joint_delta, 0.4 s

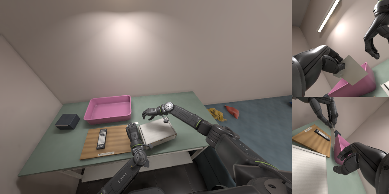R joints 42 33 -59 70 108 -44 -72, 553 -85 138, 10 33 -94, 27 90 34, 26, tips 13 20 105, 17 59 106, 4 59 105, -11 59 102, -23 61 92. L joints 3 7 -53 91 -93 -64 96, 483 20 188, 85 17 -50, -49 -9 -87, 0, tips 13 -35 103, 18 -43 105, 2 -43 105, -10 -37 100, -23 -39 92. Torso joints 900. Base. Head -9 43. Camera 135 -14 756, 72 -11 -68, -15 -99 0

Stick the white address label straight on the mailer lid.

R501499499501498501502501t499500500i500500500m500500500r500500500 L499502501501501500501500t499482492i498513494m502508496l500499500 B492400499
